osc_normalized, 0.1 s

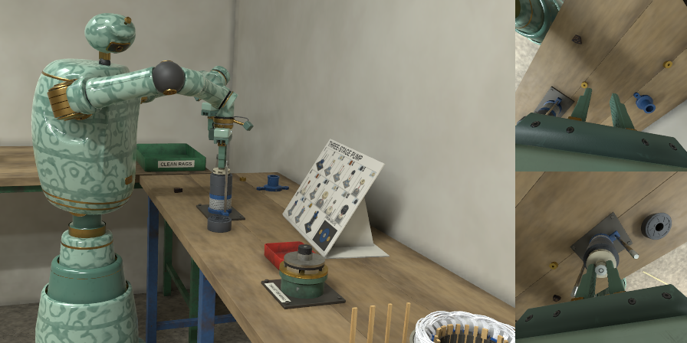R 467 19 1021, 0 0 -100, 12 -99 0, 20. L 374 290 1073, 0 0 -100, 53 85 0, 34. Base. Camera 926 -1900 1412, -17 96 -20, 98 18 5

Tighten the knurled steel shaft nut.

[0.002, 0.000, 0.000, 0.005, -0.002, -0.333, 1.00, 0.000, 0.000, 0.000, 0.000, 0.000, 0.000, 0.38, 0.000, 0.000, 0.000]
